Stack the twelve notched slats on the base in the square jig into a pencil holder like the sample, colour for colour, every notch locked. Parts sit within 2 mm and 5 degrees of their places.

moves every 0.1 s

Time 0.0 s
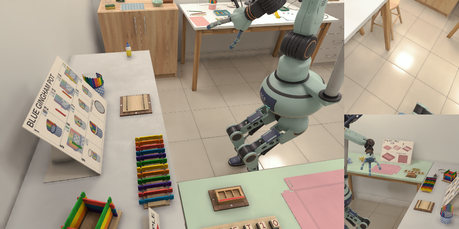C541 R560589500454565560588530535142t500418647i571541647m429541647e653514511

hold
B503501500
B511504500
B521508500
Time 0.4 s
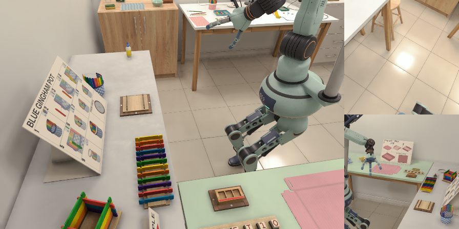C541 R558589499453565560588531535142t500418647i571541647m429541647e652514510

B532512500
B541516500
B549519500
B555521500
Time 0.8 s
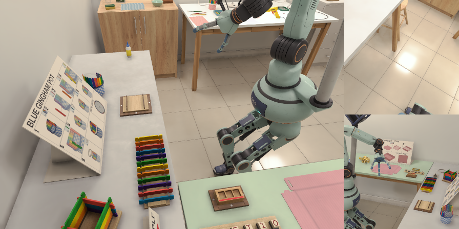C541 R542589487454565560588531535142t500418647i571541647m429541647e637514499

B559523501
B561524501
B562524500
B561523500
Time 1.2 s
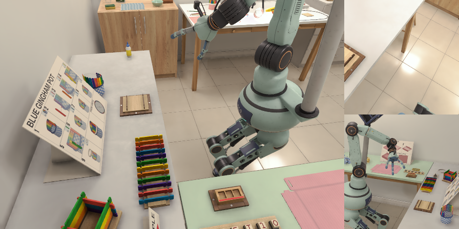C541 R518589470454565560588530535142t500418647i571541647m429541647e614514483

B558522500
B553520500
B544517500
B537515500
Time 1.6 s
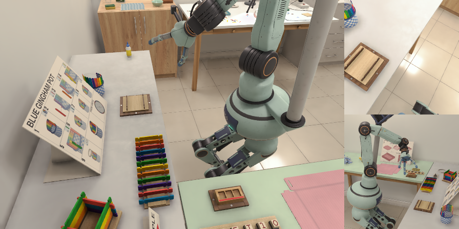C541 R498589457454565560588530535142t500418647i571541647m429541647e593514469

B529511500
B518507500
hold
hold
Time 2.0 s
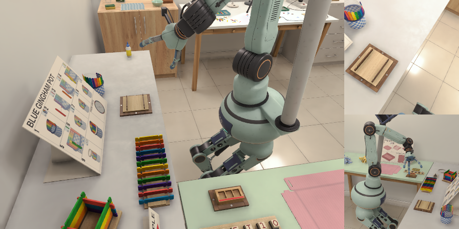C541 R492589453454565560589530535142t500418647i571541647m429541647e585514464

hold
hold
hold
hold
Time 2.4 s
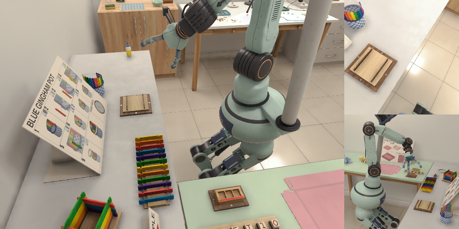C541 R493589453454565560588530535142t500418647i571541647m429541647e586514464

hold
R498500496497502501500t500504500i496498500m504498500
R495501491494505503500t500512500i490494500m510494500
R493502487491507504500i490494500m510494500
